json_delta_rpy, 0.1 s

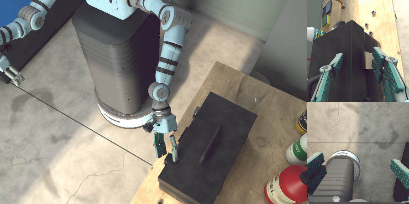R 551 -215 76, 0 0 -100, 0 -100 0, 120. L 532 580 171, 55 49 -67, -2 -80 -60, 58. Camera 840 708 1206, -39 -24 -89, -51 86 0

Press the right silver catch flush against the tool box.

{"right": {"position": {"x": 0.4, "y": 0.6, "z": 0.0}}, "left": {"position": {"x": -0.1, "y": 0.1, "z": 0.0}, "grip": 0.27}}
